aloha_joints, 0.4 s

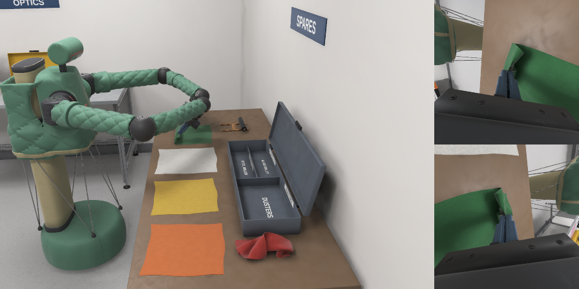R joints 90 33 -94 94 125 -105 -26, 691 -86 849, -65 -1 -76, -76 -2 65, 2. L joints 88 32 -91 95 124 -104 -22, 687 70 850, -64 -2 -77, 77 2 -64, 2. Torso joints 504. Base. Camera 849 -2092 1686, 2 91 -42, 100 -3 -2
[1.540, 0.562, -1.592, 1.655, 2.169, -1.821, -0.386, 0.02, 1.571, 0.572, -1.638, 1.648, 2.177, -1.837, -0.451, 0.02, 0.504, 0.000, 0.000, 0.000]

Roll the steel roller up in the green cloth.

[1.539, 0.560, -1.592, 1.653, 2.168, -1.822, -0.386, 0.05, 1.570, 0.574, -1.638, 1.649, 2.176, -1.839, -0.452, 0.00, 0.504, 0.000, 0.000, 0.000]
